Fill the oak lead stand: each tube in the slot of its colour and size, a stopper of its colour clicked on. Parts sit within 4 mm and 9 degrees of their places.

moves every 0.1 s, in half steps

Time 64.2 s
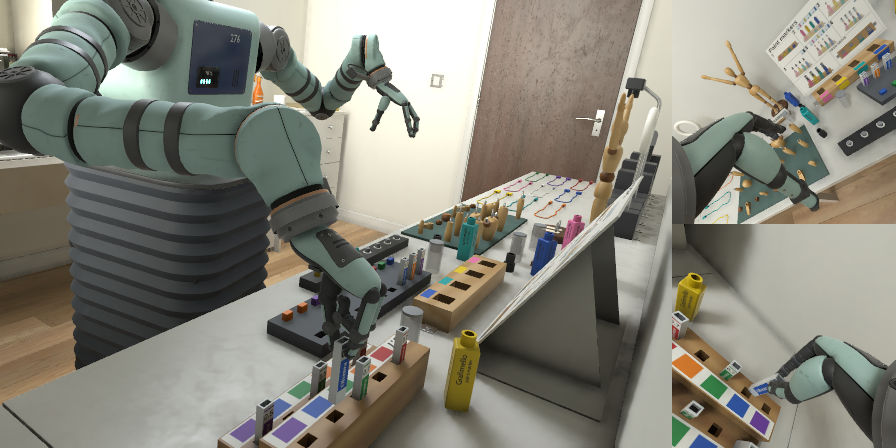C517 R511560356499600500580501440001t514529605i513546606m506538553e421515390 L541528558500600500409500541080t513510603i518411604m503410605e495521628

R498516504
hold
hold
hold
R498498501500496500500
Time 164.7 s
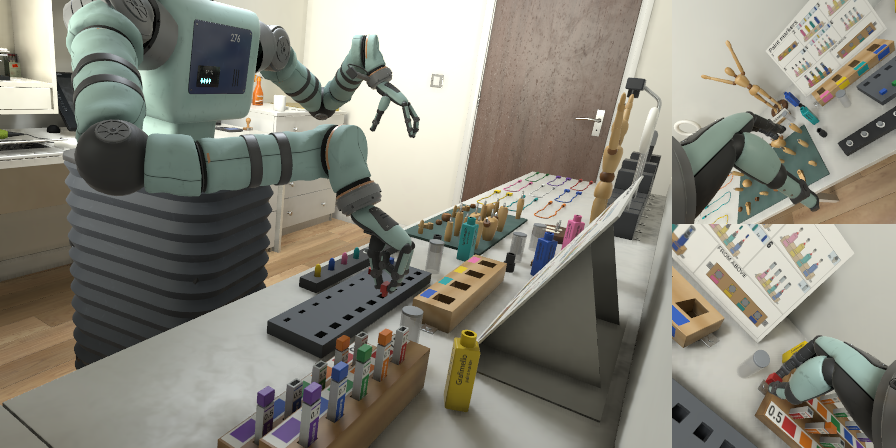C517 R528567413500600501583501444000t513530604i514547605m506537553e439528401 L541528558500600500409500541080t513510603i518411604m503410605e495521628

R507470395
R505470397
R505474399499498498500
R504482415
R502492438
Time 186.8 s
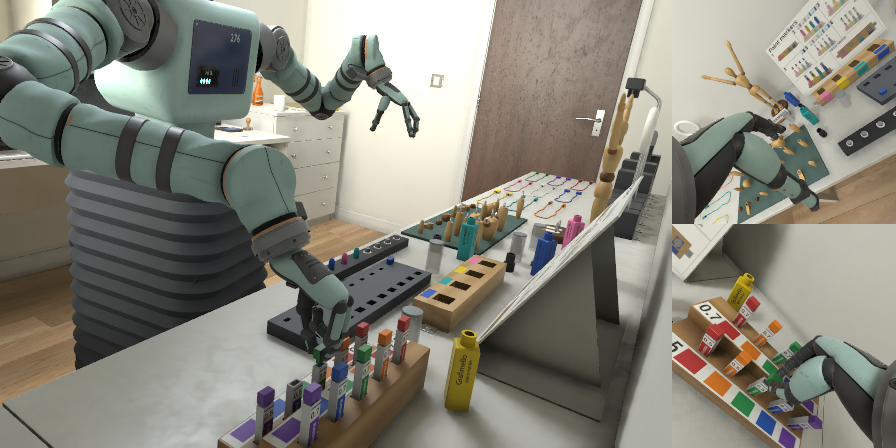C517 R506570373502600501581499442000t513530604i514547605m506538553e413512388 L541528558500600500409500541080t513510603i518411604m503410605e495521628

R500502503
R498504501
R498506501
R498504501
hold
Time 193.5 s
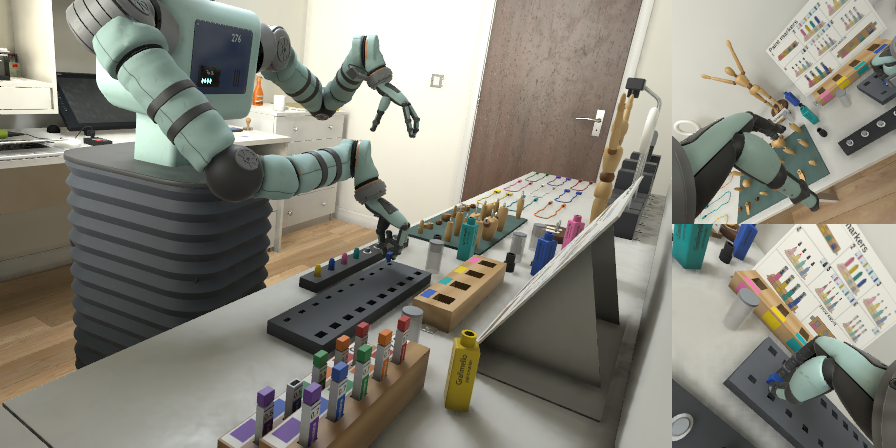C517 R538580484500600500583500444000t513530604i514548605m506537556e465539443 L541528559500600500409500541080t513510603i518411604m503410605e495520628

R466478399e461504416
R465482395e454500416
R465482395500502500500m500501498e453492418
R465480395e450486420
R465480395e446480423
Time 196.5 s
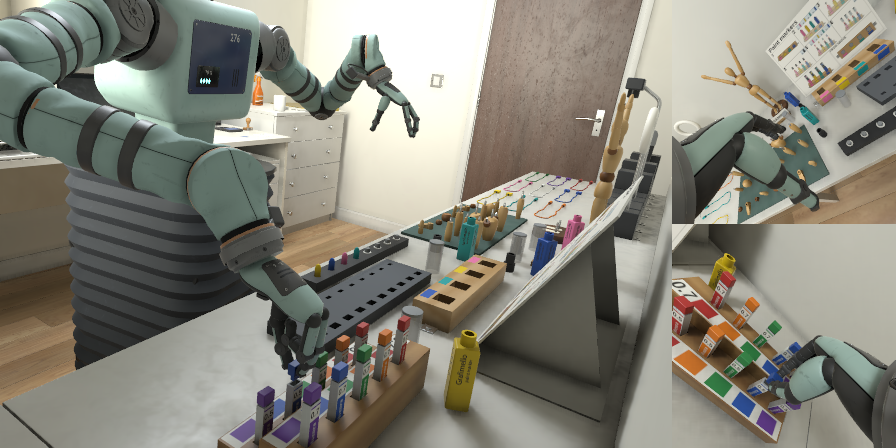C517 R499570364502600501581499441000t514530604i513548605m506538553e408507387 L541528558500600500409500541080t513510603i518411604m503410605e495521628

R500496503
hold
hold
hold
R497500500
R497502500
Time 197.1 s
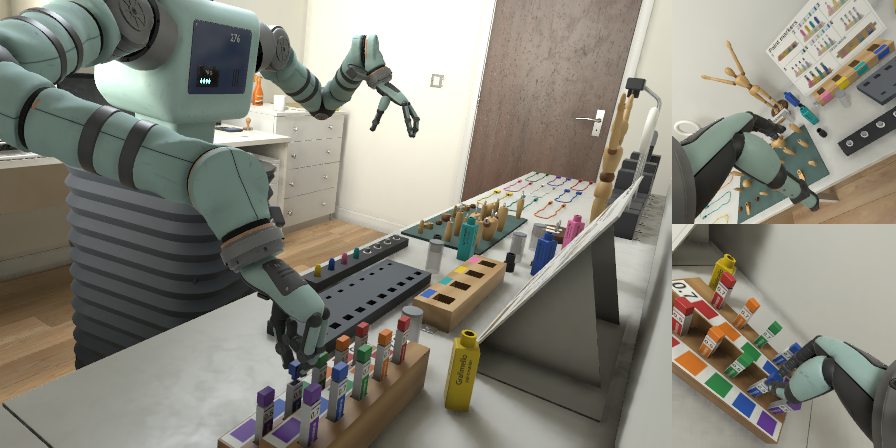C517 R499570364502600501581499441000t514530604i513548605m506538553e408508387 L541528558500600500409500541080t513510603i518411604m503410605e495521628

R497502500
R497504500
R498506501
R498504501
R498502501
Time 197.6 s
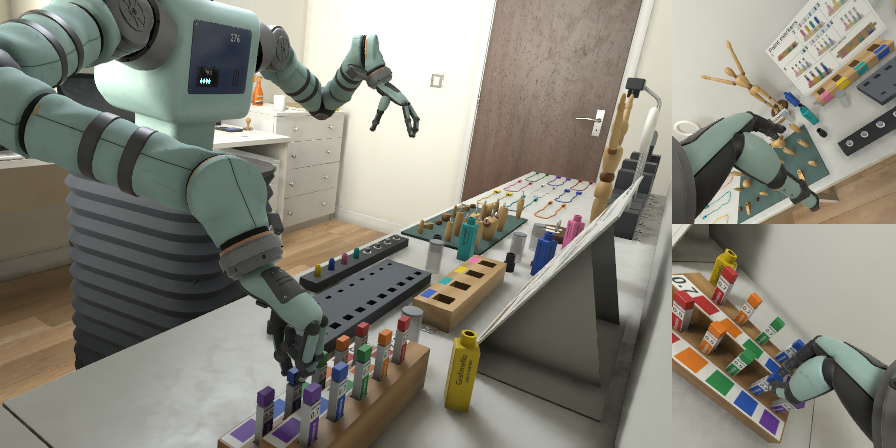C517 R499572364502600501581499441000t514530604i513548605m506538553e408509387 L541528558500600500409500541080t513510603i518411604m503410605e495521628

hold
hold
hold
Rt501504499i501495499
Rt499500500i500499500
Rt500499500i500501500
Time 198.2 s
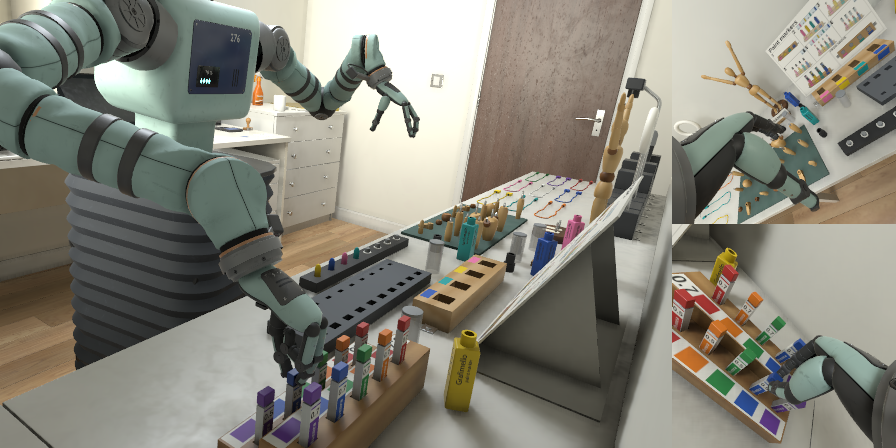C517 R499573364502600501581499441001t514530604i513549605m506538553e408509387 L541528558500600500409500541080t513510603i518411604m503410605e495521628

R498498501t500498500i500501500
Ri500502500
Rt500497500i499503500
hold
Ri500503500m500499504
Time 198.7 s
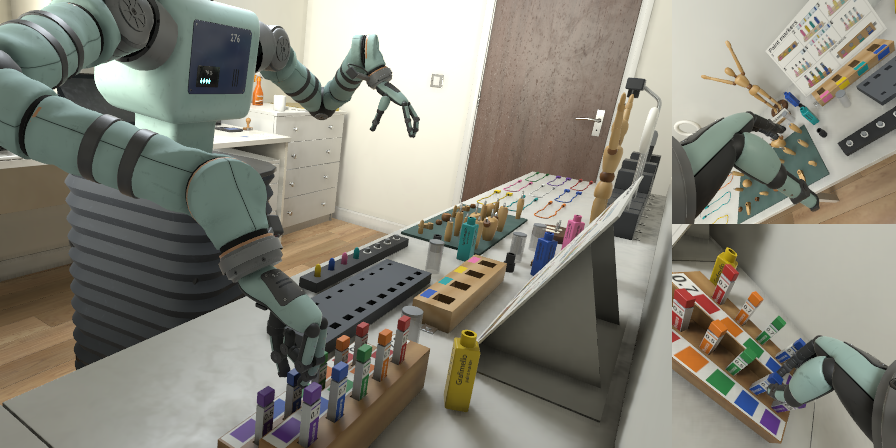C517 R499573364502600501581499441006t513526604i513552605m506538553e408509387 L541528558500600500409500541080t513510603i518411604m503410605e495521628

Rt500498500i500502500
Rm500500507
Rm500500505
hold
R498490501m500500502
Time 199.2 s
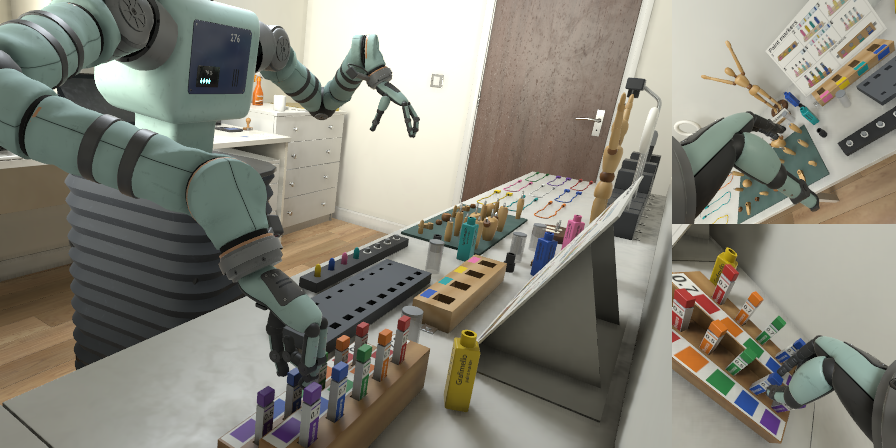C517 R499573364502600501581499441008t513525604i513554605m506537560e408509387 L541528558500600500409500541080t513510603i518411604m503410605e495521628

R498480501m500500502
R501466492498500497500
R506452475495498494500
R509442457493496491500
R514438443491496489500
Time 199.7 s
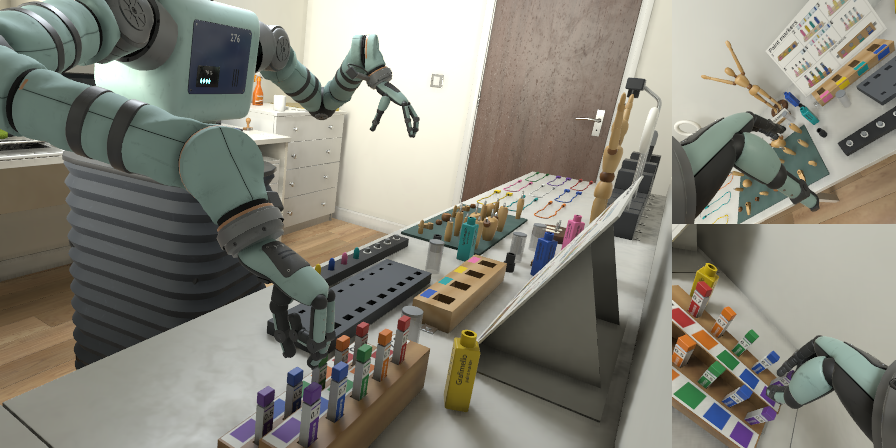C517 R501561357507600497581492443008t513525604i513554605m506536562e408504386 L541528558500600500409500541080t513510603i518411604m503410605e495521628

R514446443490498490500
R511460453491498492500
R505476468493498495500
R502488486
R499496498499500498500
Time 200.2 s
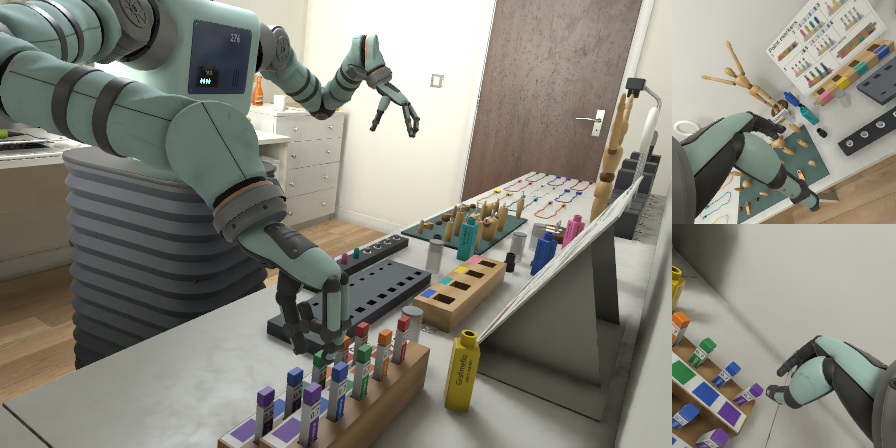C517 R504555347512599492582485444008t513525604i513554605m506536562e409502385 L541528558500600500409500541080t513510603i518411604m503410605e495521628

hold
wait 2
Rt503501501i500502500m499500501
Rt522510498i499521500m499499512
Rt538526488i501544493m497524538
Rt538541474i506553483m498568538
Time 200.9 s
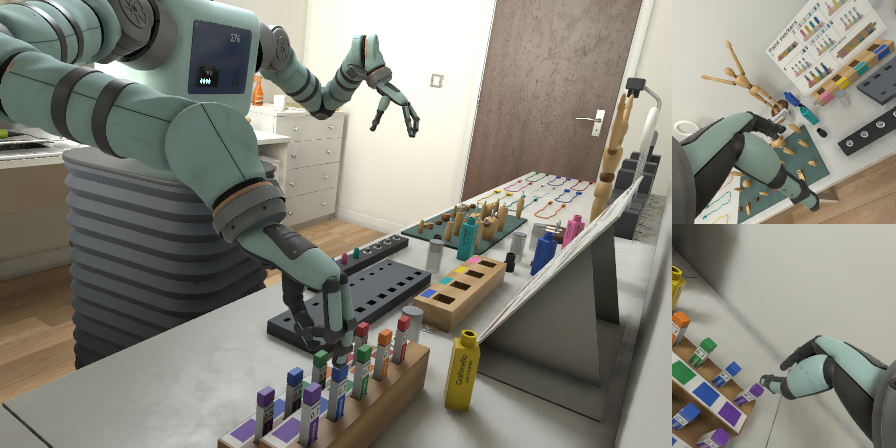C517 R504555347513599492582485444010t535533603i512575606m505537579e409502385 L541528558500600500409500541080t513510603i518411604m503410605e495521628

Rt518548464i508542480m498585513
Rt498540468i508524483m501566489
Ri505511489m501529484
Rt494509492i502502498m501507494
R498496501t497495504i495483514m500483509
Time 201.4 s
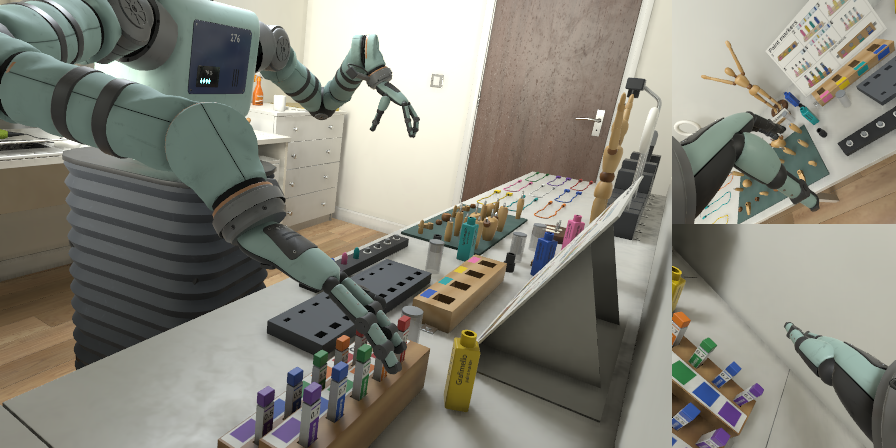C517 R504555347513599492582485444023t551585563i522619583m503623591e409502385 L541528558500600500409500541080t513510603i518411604m503410605e495521628

Rt494482511i492454524m500443512
Rt485470510i493432519m501420485
Rt475463501i498440506m502436462
Rt477470495i501464498m502470461
Rt483479495
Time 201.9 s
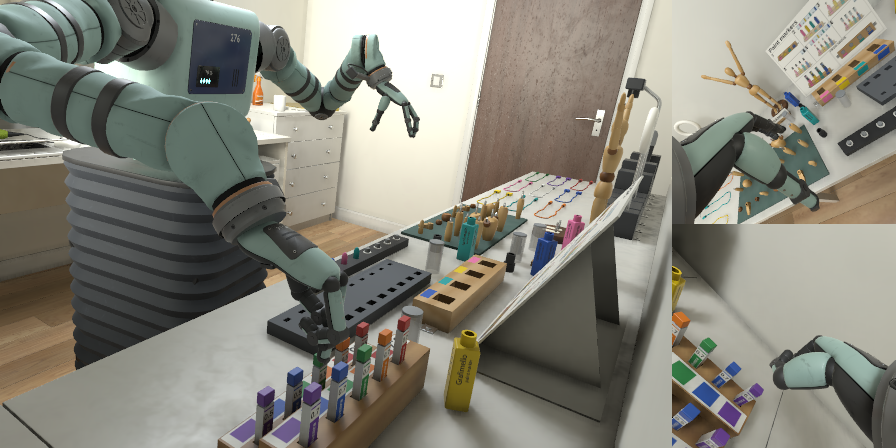C517 R504555347513599492582485444000t527548572i514545606m505538569e409502385 L541528558500600500409500541080t513510603i518411604m503410605e495521628

Rt493491497i500495499
Rt497497498i500498499
R498504501t499499499i500498499m500500499
R498516501t498499499
R500524503t498499499i500498500
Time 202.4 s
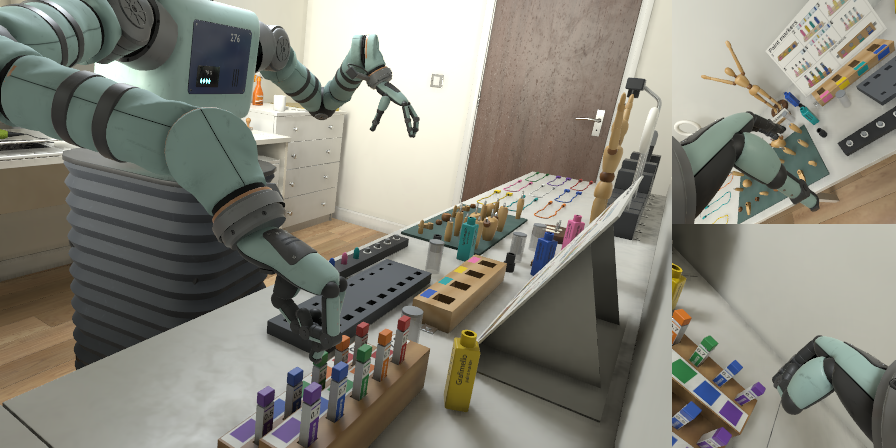C517 R503557347513599492582485444000t519538568i514540604m505537563e409503386 L541528558500600500409500541080t513510603i518411604m503410605e495521628

R500528503i500498500
R498528501
R497528502i500501500
R496526501i500501500
R493532501
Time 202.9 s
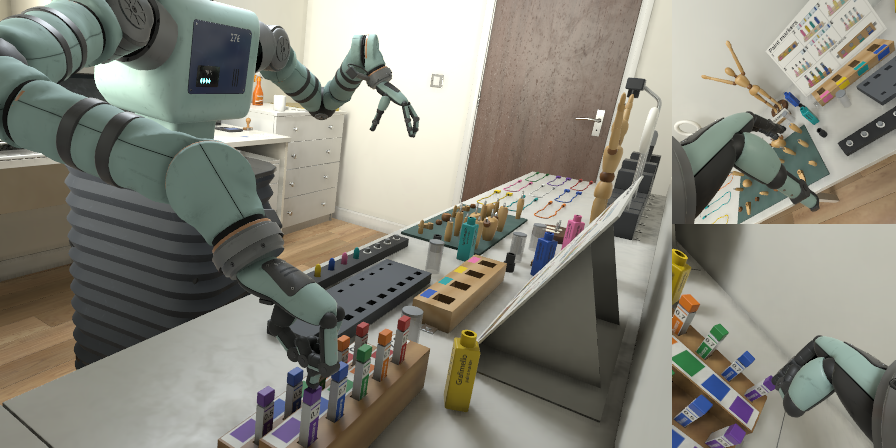C517 R504563347513599491582484444000t518537568i515538604m505537562e411507386 L541528558500600500409500541080t513510603i518411604m503410605e495521628

R494536499
Ri499504502
R496538498
R498538497
Ri500501500
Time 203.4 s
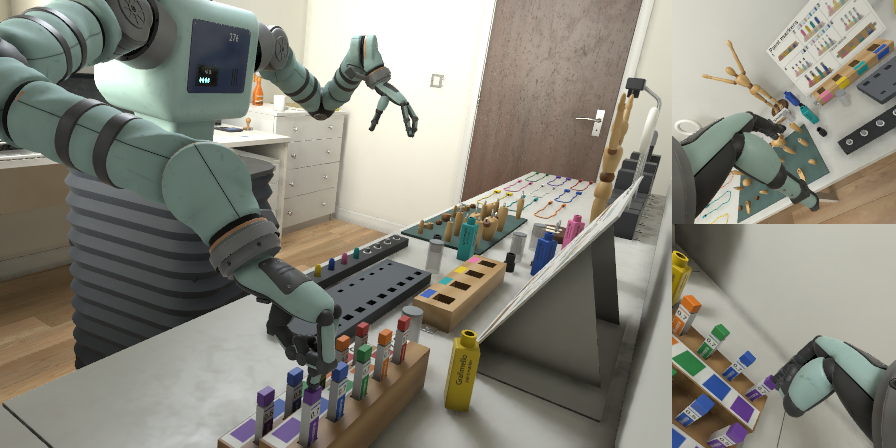C517 R503563348515598491581482444000t518537568i514541605m505537562e411508387 L540528559500600499409500541080t513510603i518411604m503410605e495521627

R498528497
R498510497i500502501
R502494499i499503501
R507486505
R516482523i500498499
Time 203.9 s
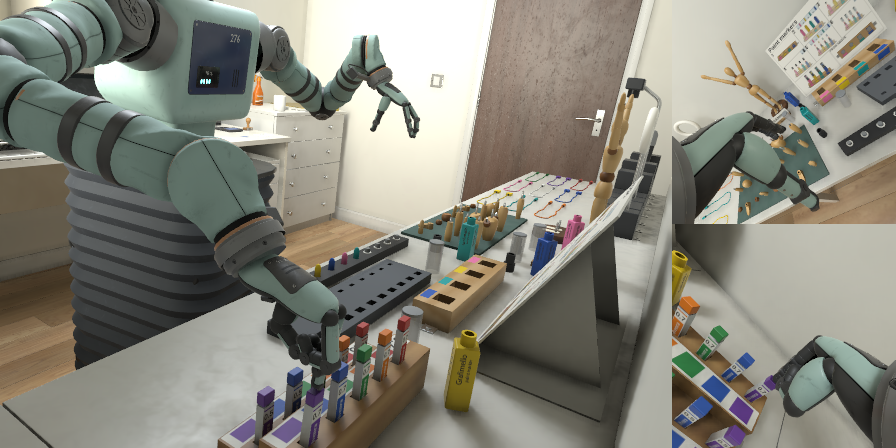C517 R504562348513599492582485444000t518537568i514543605m505537562e411506386 L541528558500600500409500541080t513510603i518411604m503410605e495521628

R528484549
R529490553
R519500534i500501500
R507510512i500501500
R500522503i500501500
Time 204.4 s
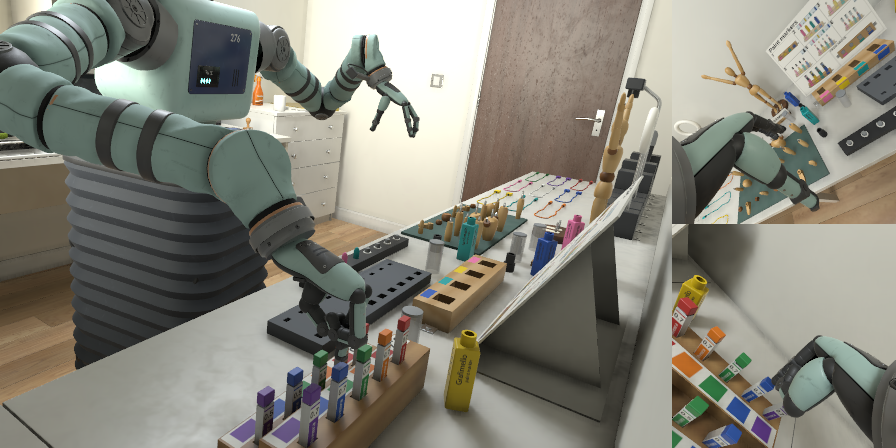C517 R510562357513599492582485444000t518537568i515538604m505537562e414509387 L541528558500600500409500541080t513510603i518411604m503410605e495521628

R496526501i500501500
R494532502i499503501
R496538501
Ri499503501
Ri500501500
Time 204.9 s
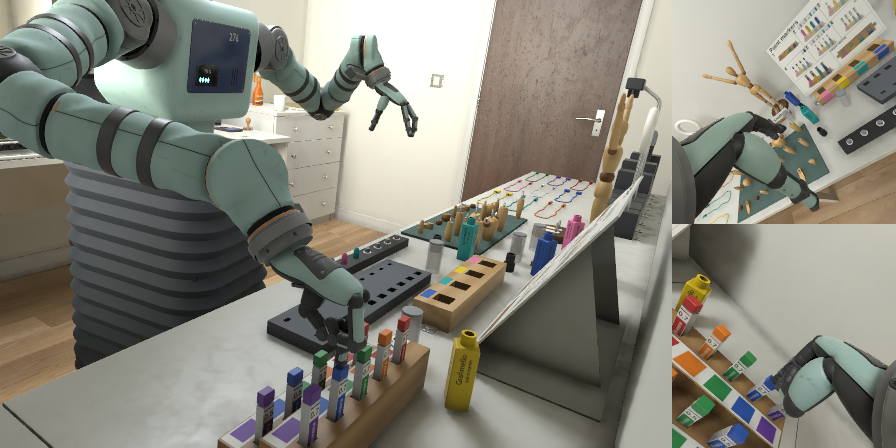C517 R510563358515598491581483444000t518537568i515539604m505537562e414511388 L540528560500600499409500541080t513510603i518411604m503410605e495521627

Ri500501500
hold
R495538497i499503501
Ri499504501
Ri500502501
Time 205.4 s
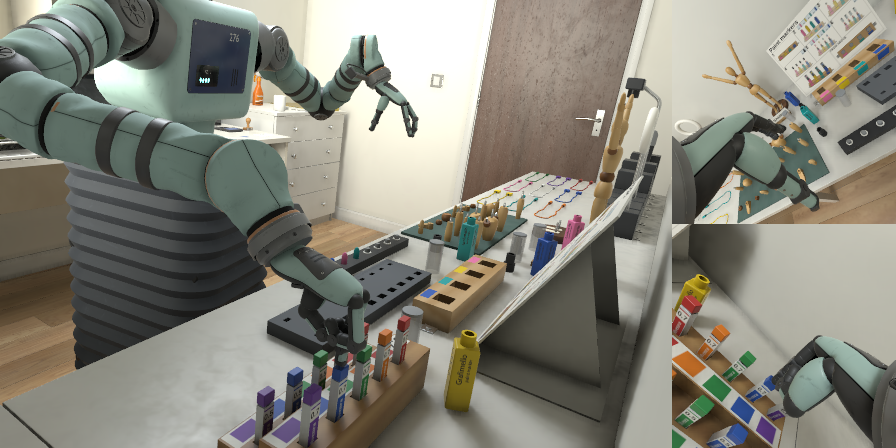C517 R510563357515598491581483444000t518537568i515539604m505537562e414511388 L540528559500600499409500541080t513510603i518411604m503410605e495521628

Ri500502501
hold
Ri499504501
R496534495
R499516496i499503501
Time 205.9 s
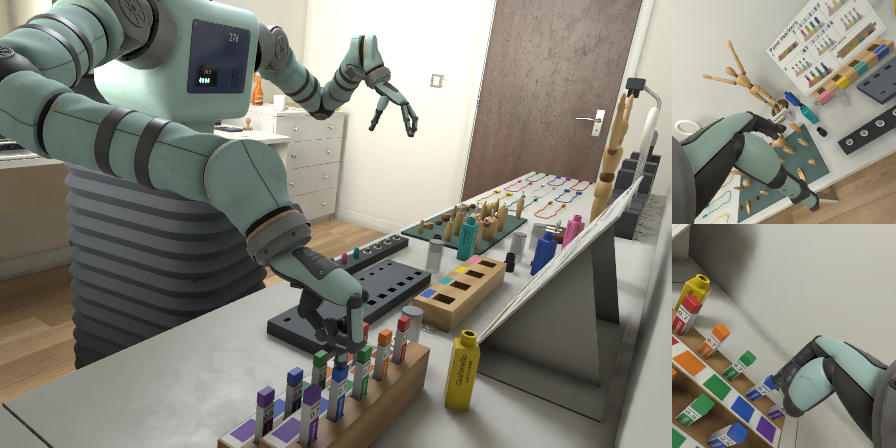C517 R510563357515598491581483444000t518537568i514540604m505537562e414511388 L540528559500600499409500541080t513510603i518411604m503410605e495521628

R500498497
R504488502
R510482513
R523482538i500499500
R531488555i500498499
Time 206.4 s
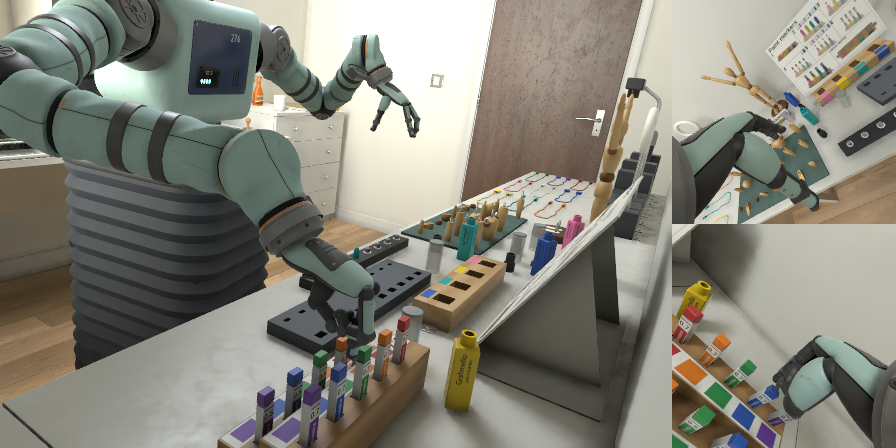C517 R513561360513599492582485444000t518537568i514542605m505537562e415510387 L541528558500600500409500541080t513510603i518411604m503410605e495520628

R525498541
R513508520i500499500
R502518506
R497524502
R496528501
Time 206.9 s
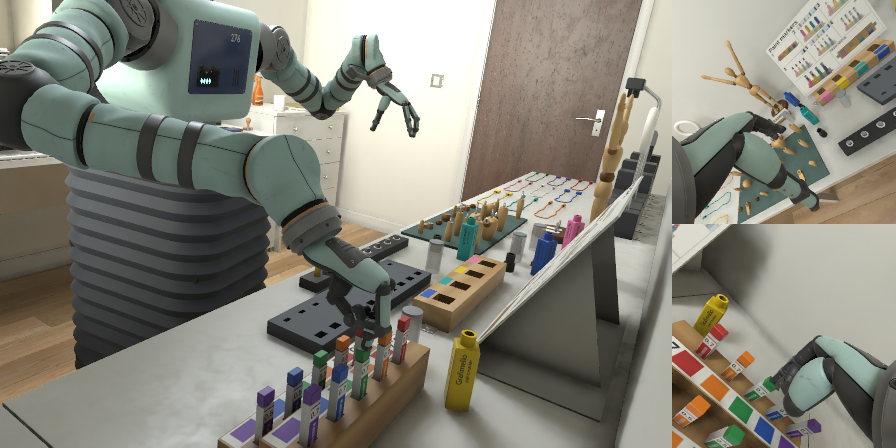C517 R517563366513599491582484444000t518537568i514540605m505537562e419514389 L541528558500600500409500541080t513510603i518411604m503410605e495520628

R493534501
hold
R496534498
R498534497
hold
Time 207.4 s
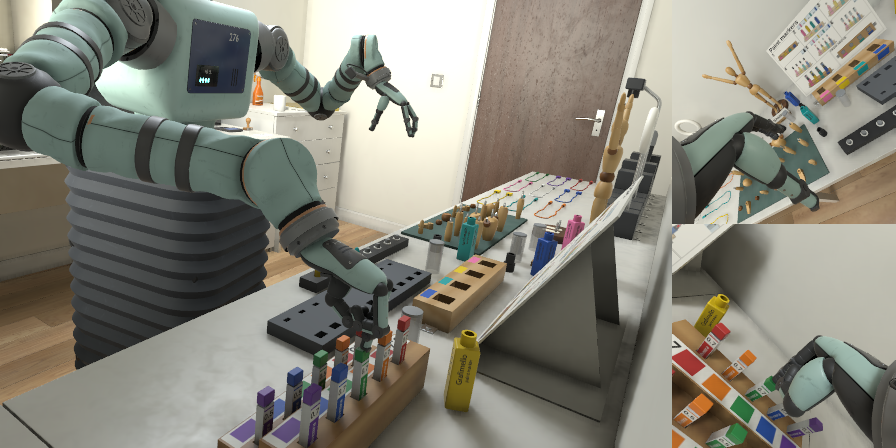C517 R517563366514599491581483444000t518537568i514540605m505537562e419514389 L541528559500600499409500541080t513510603i518411604m503410605e495521627

hold
hold
hold
hold
hold
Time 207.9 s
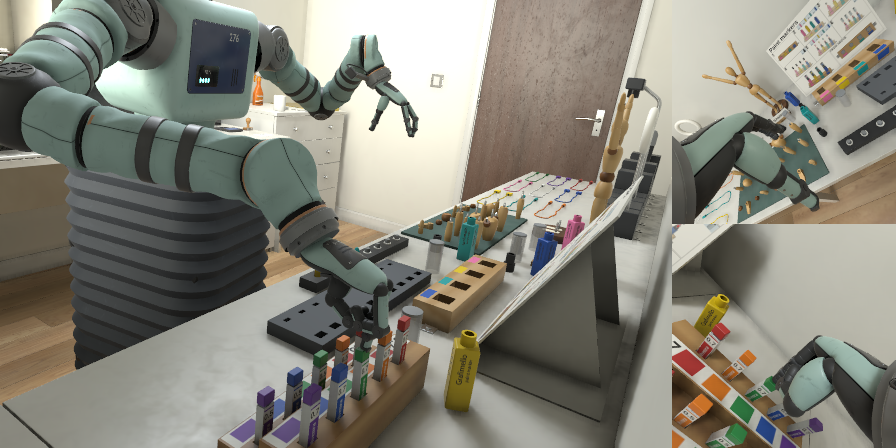C517 R517563366514599491581483444000t518537568i514540605m505537562e419514389 L541528559500600499409500541080t513510603i518411604m503410605e495521628

hold
hold
hold
R497514500i500499500e503494498
R500494500e503486495
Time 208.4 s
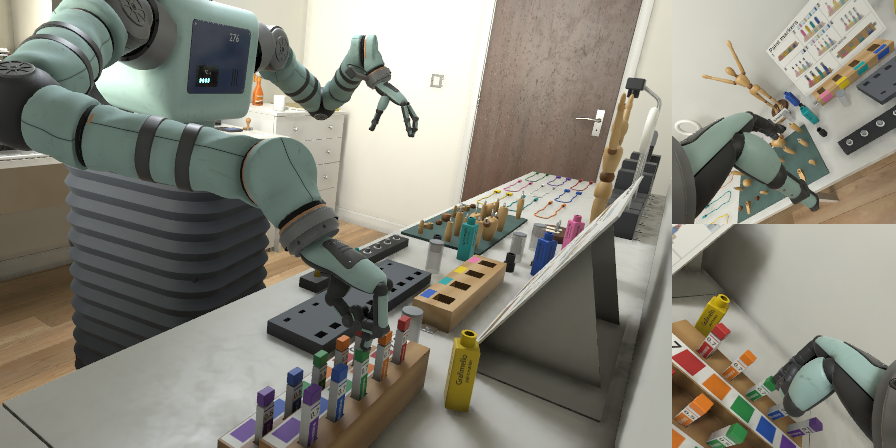C517 R517563366514599491582484445000t518537568i514541605m505537562e419513389 L541528559500600500409500541080t513510603i518411604m503410605e495521628

R504484502
R507478512
R519480536i500501500
R531490555
R526500543
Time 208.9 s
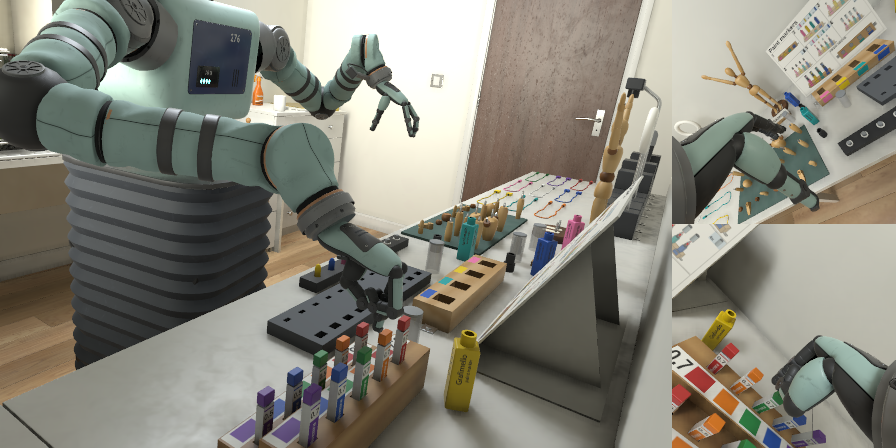C517 R521560373513599492582485444000t518537568i515538604m505537562e422514389 L541528558500600500409500541080t513510603i518411604m503410605e495520628

R515506522
R503516508i500501500
R496526501
R494528499i500501500
R493536501i499503501
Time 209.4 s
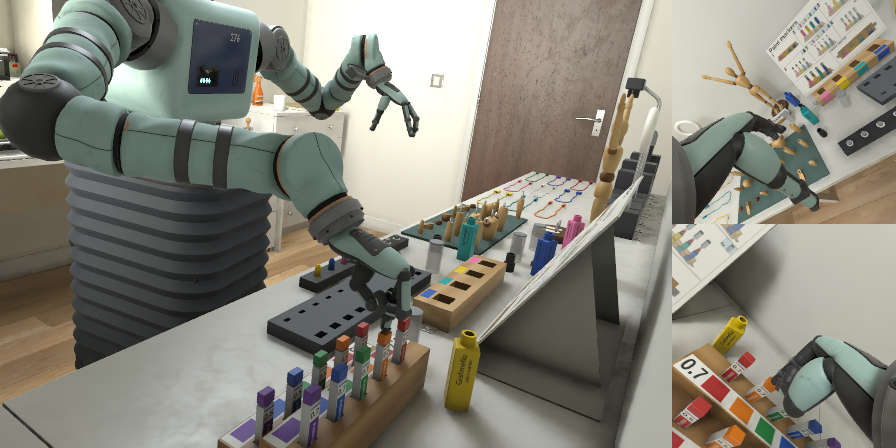C517 R524563376514599491581484444000t518537568i515537603m505537562e424516391 L541528559500600500409500541080t513510603i518411604m503410605e495521628

R493536498i499504501
R496536495
Ri500501500
hold
hold
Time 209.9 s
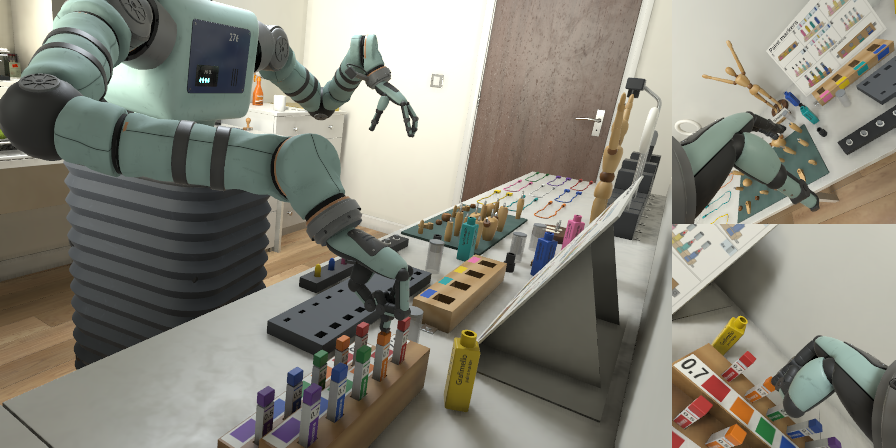C517 R523563376515598491581483444000t518537568i515537603m505537562e424517391 L540528559500600500409500541080t513510603i518411604m503410605e495521627

hold
Ri499503501
hold
Ri499503501
Ri499504501
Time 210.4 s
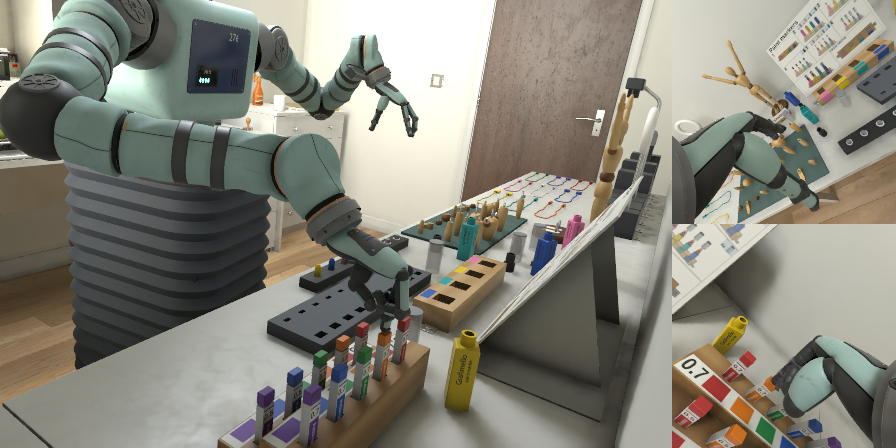C517 R523563376515598491581483444000t518537568i515538604m505537562e424517391 L540528559500600499409500541080t513510603i518411604m503410605e495521628

Ri499504501
hold
Ri499504501
R498526497
R498508497
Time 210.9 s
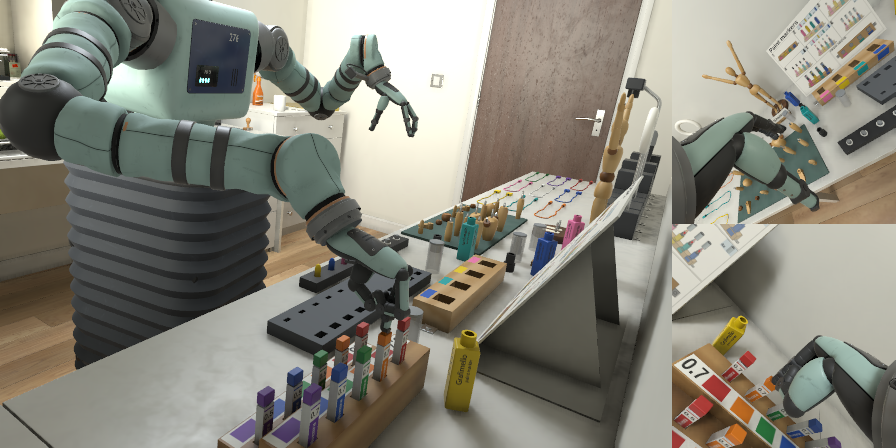C517 R523563376514599491581483444000t518537568i515539604m505537562e424517391 L540528559500600500409500541080t513510603i518411604m503410605e495521628

R502492499i499505501
R505482503
R513480523i499503501
R526486549i500501500
R528494552
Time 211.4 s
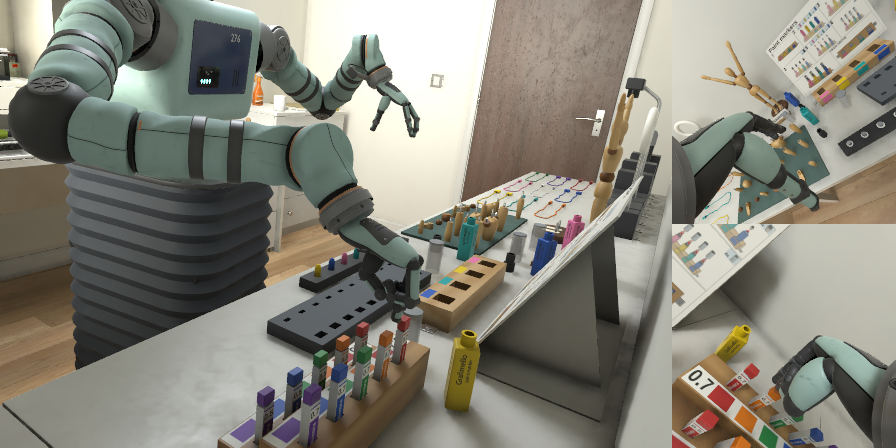C517 R527561381513599492582485444000t518537568i514541605m505537562e428517392 L541528558500600500409500541080t513510603i518411604m503410605e495520628

R518502532i500499500
R507512512i500501501
R500520503
R496526498
R494532499
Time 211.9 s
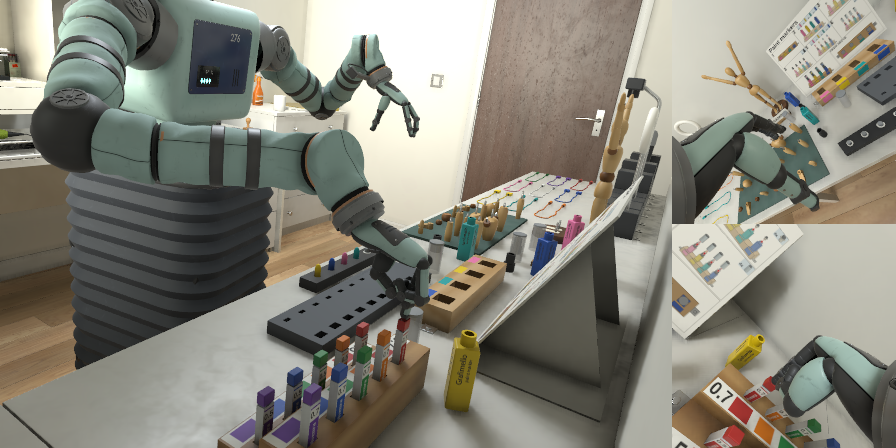C517 R530563385513599491582484444000t518537568i515539604m505537562e431520394 L541528558500600500409500541080t513510603i518411604m503410605e495520628

R494536499
Ri500501500
R496536495
hold
Ri499503501
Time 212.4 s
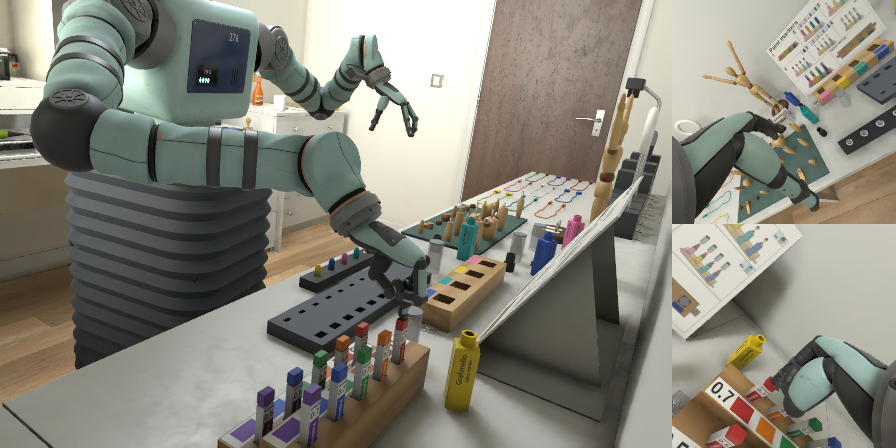C517 R530563385515598491581483444000t518537568i515538604m505537562e431520394 L540528559500600499409500541080t513510603i518411604m503410605e495521627

Ri499504501
hold
Ri499502501
Ri499504501
Ri499502501
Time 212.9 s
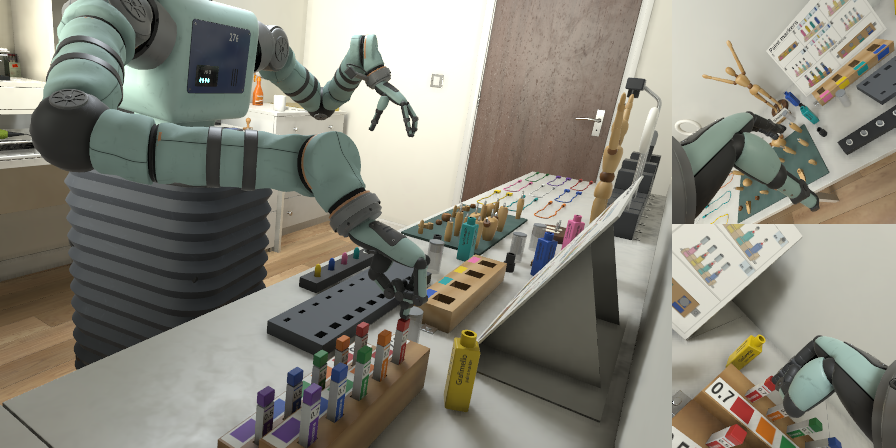C517 R530563386515598491581483445000t518537568i514540605m505537562e431520394 L540528559500600499409500541080t513510603i518411604m503410605e495521628

Ri499502500
hold
Ri500501500
R496534495
R496518495e503496498
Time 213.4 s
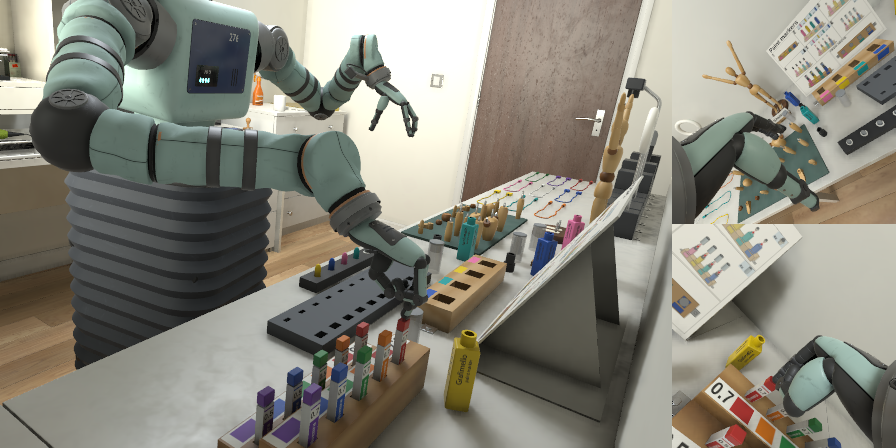C517 R530563385515598491581483445000t518537568i514541604m505537562e430520394 L540528559500600499409500541080t513510603i518411604m503410605e495521628

R499500496
R499488496i499500500
R496482501
R478482515i500497499
R458490528
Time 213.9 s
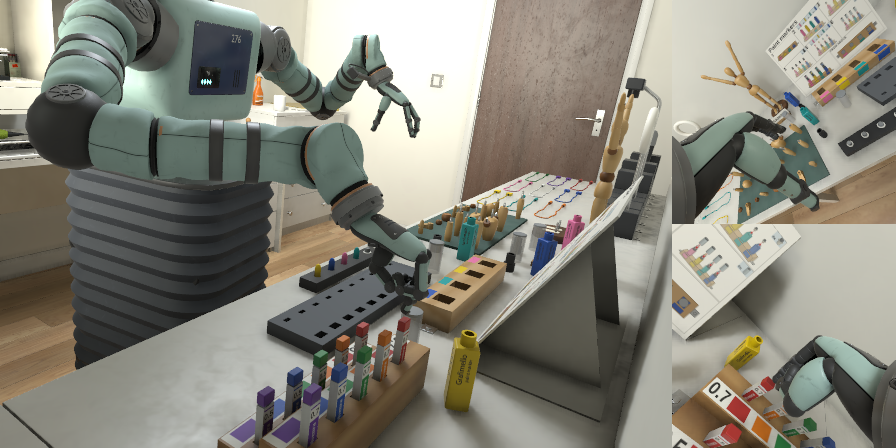C517 R528561386513599492582485444000t518537568i514541604m505537562e429518392 L541528558500600500409500541080t513510603i518411604m503410605e495520628

R448508534
R449526535
R468538520i500499500
R488542507
R496538501i500501500
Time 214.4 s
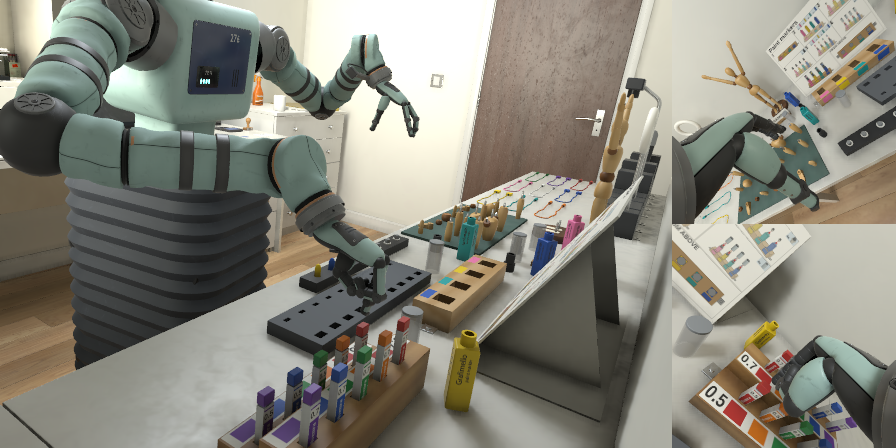C517 R519568393513599491582485444000t518537568i515539604m505537562e421522393 L541528558500600500409500541080t513510603i518411604m503410605e495520628

R497530502i500502501
R496526501i500501500
R493536501i500501500
R494538499
Ri500502501
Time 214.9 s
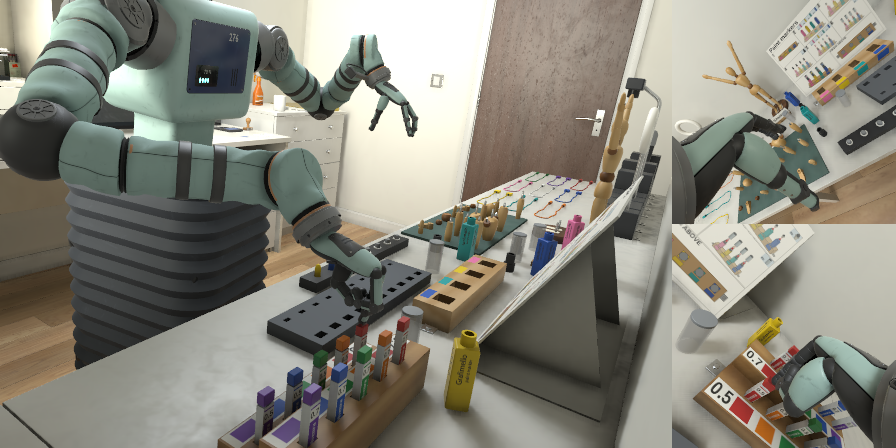C517 R519570393515598491581483444000t518537568i515538603m505537562e421524394 L540528559500600499409500541080t513510603i518411604m503410605e495521628

Ri499502501
hold
R496534498i500502501
R496518498
R498500497
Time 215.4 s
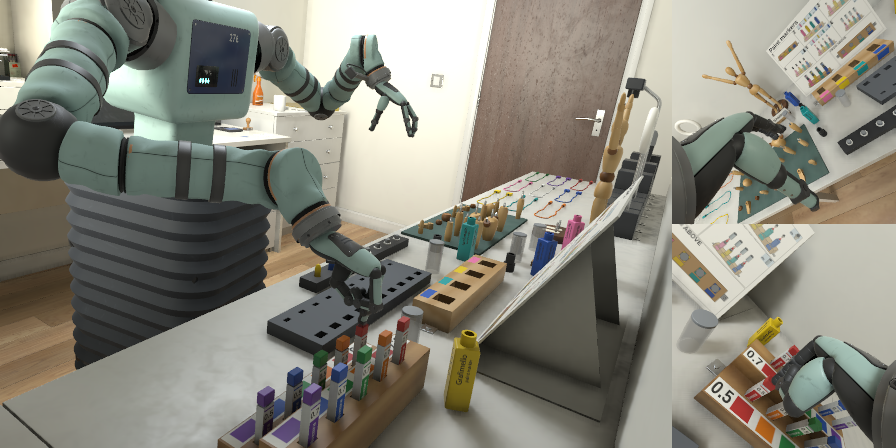C517 R518570393514599491581483444000t518537568i515539604m505537562e421524394 L540528559500600500409500541080t513510603i518411604m503410605e495521628

R499488493i499502501e502484493
R493482485i499503501
R474482467i500501500
R460490453
R469498461i500499500
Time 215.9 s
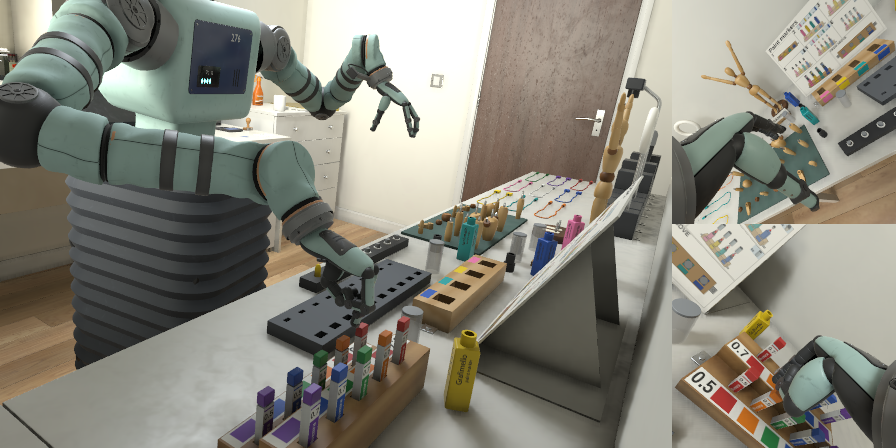C517 R514568386513599492582485444000t518537568i515541605m505537562e416518391 L541528558500600500409500541080t513510603i518411604m503410605e495521628

R485506478i500499500
R494516492
R496524498
R497528502
R494536502
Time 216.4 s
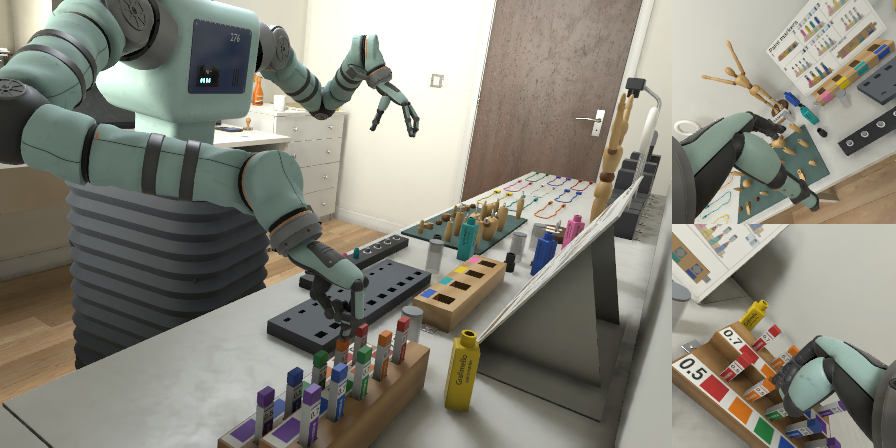C517 R512570383514599491582484444000t518537568i515539604m505537562e414519391 L541528559500600500409500541080t513510603i518411604m503410605e495521628

R494538499i500501500
Ri500501500
hold
hold
Ri500501500
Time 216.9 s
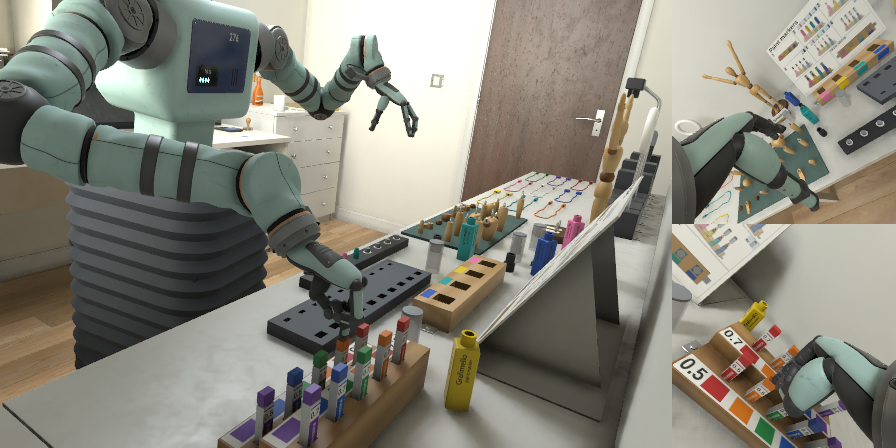C517 R512570383515598491581482445000t518537568i515539604m505537562e414519391 L540528559500600500409500541080t513510603i518411604m503410605e495521627

R494534499i500501500
R497516500
R499498498
R498488494i500501500
R491480489i500501500
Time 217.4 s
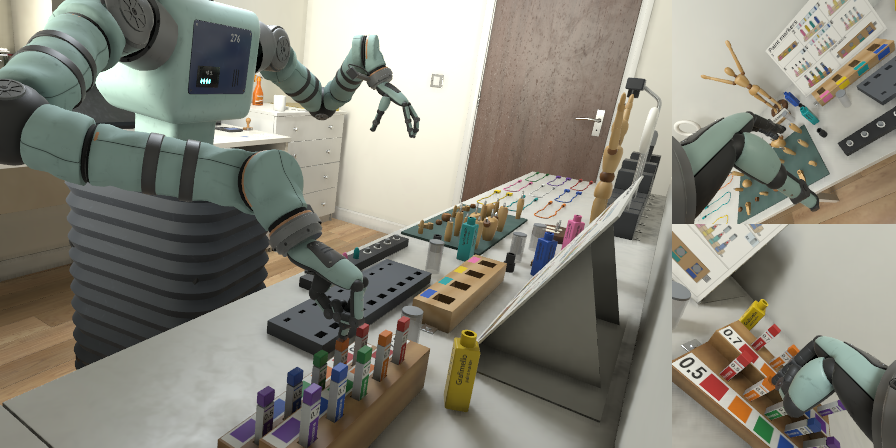C517 R512570383513599492582485444000t518537568i515539604m505537562e414518391 L541528558500600500409500541080t513510603i518411604m503410605e495521628

R475480469i500501500
R462488451
R469500461i499500500
R485508478i499500500
R494518492i500501501
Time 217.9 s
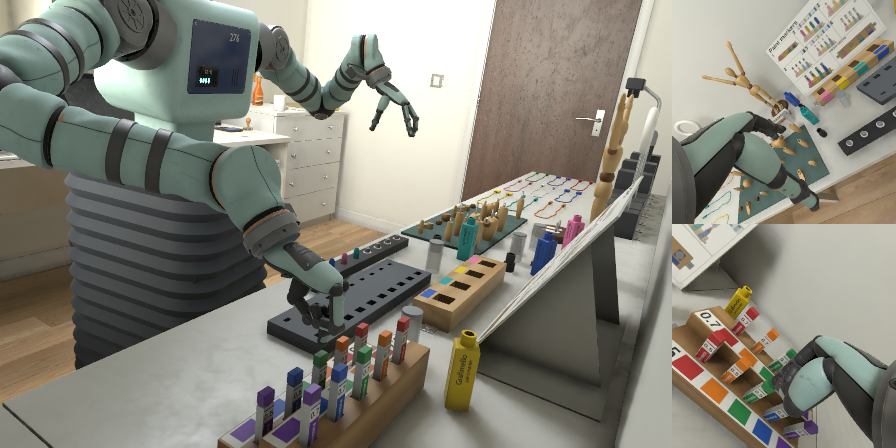C517 R506569374513599492582485444000t518537568i515538604m505537562e408513389 L541528558500600500409500541080t513510603i518411604m503410605e495521628

R497524500i500502501
R497526502
R494536502
R494538499i499503501
hold
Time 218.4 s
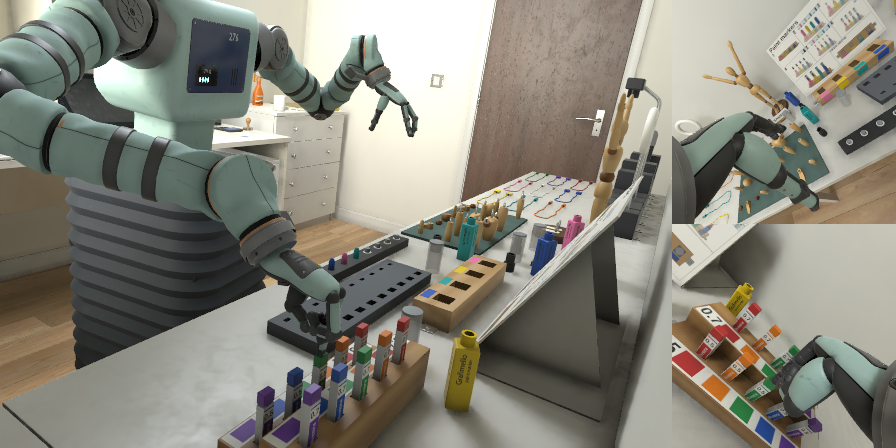C517 R505570374515598491581483445000t518537568i515539604m505537562e408515390 L540528559500600499409501541080t513510603i518411604m503410605e495521627

Ri499503501
hold
hold
hold
hold
R498518497e506496498
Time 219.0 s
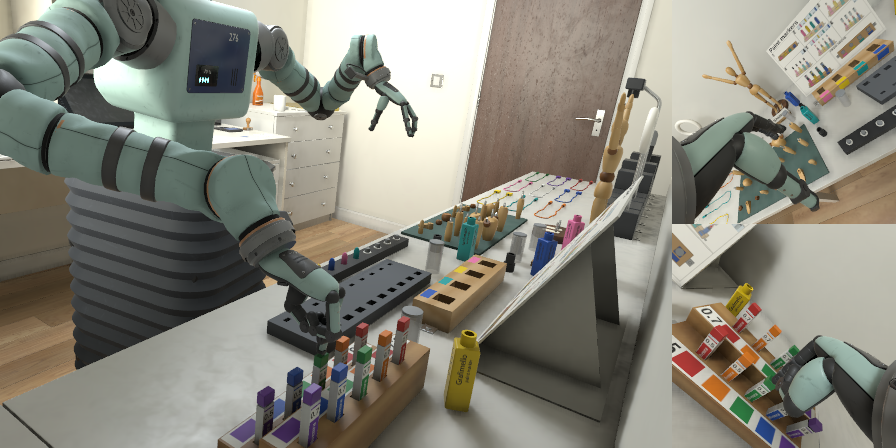C517 R506570374515598491581482445000t518537568i515540604m505537562e408515390 L540528559500600499409500541080t513510603i518411604m503410605e495521627

R499500496
R499488493
R493482488
R475482469i500499500
R462488451
